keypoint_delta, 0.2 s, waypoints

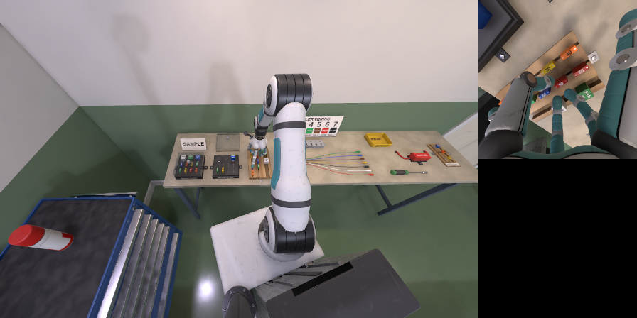R 118 804 625, 0 100 0, 100 0 -1, 26, tips 0 -21 146, 113 -37 129, 12 17 147, -12 17 147, -111 -36 131. Base. Camera 1723, 0 81 58, 100 0 0

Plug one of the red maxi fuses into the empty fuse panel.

R507510504504500501495500500t500500499i500500500m500500500r501499500l498499498
